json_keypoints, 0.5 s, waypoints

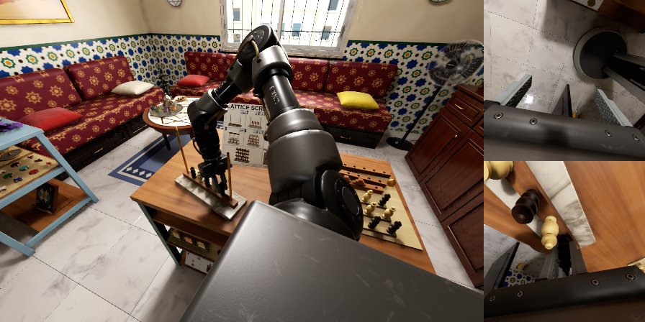R 370 -430 865, -31 14 -94, -42 -91 0, 19. L 377 87 1009, 0 0 -100, -98 -22 0, 110. Base. Head -62 40. Camera 91 -75 1373, 36 -68 -64, -88 -47 0
{"right": {"points": [406.5, -447.8, 977.8, 377.8, -412.8, 865.0, 361.3, -448.1, 865.0]}, "left": {"points": [376.2, 87.1, 1128.7, 313.2, 72.5, 1008.6, 439.9, 101.4, 1008.9]}, "base": [0.0, 0.0, 0.000], "head": [-1.077, 0.696]}

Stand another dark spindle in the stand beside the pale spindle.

{"right": {"points": [405.9, -447.4, 964.1, 373.6, -421.0, 851.1, 365.1, -439.1, 851.1]}, "left": {"points": [376.0, 87.1, 1128.8, 313.0, 72.5, 1008.6, 439.7, 101.4, 1008.9]}, "head": [-1.076, 0.697]}
